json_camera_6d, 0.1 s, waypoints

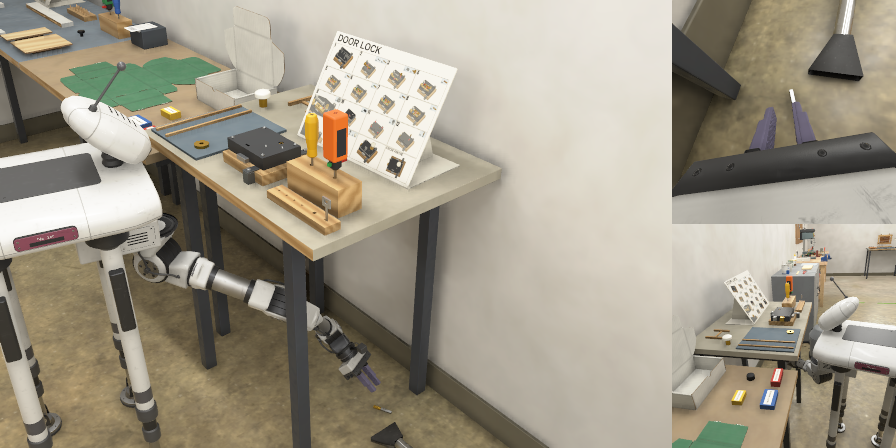R 120 510 2283, 63 77 9, -46 46 -76, 24. Base. Camera 1691, 0 -86 -51
{"arm": {"position": [0.120, 0.510, 2.283], "rotation": [0.631, -0.439, -0.640, -0.455, 0.458, -0.763], "gripper": 0.024}, "base": [0.000, 0.000, 0.000]}

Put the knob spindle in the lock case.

{"arm": {"position": [0.128, 0.529, 2.280], "rotation": [0.654, -0.463, -0.598, -0.388, 0.473, -0.791], "gripper": 0.024}, "base": [0.000, 0.000, 0.000]}
